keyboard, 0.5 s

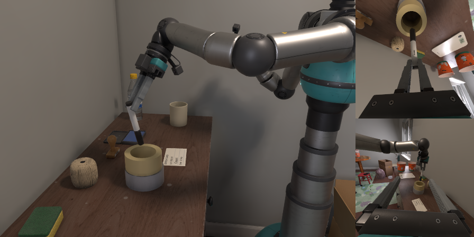R 145 148 1017, -50 7 -86, -87 -1 50, 80. L -121 235 720, -43 82 -38, 64 -2 -77, 16. Camera 477, 0 35 94, 100 0 0

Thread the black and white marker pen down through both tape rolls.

L> d3 f54 w1 x16
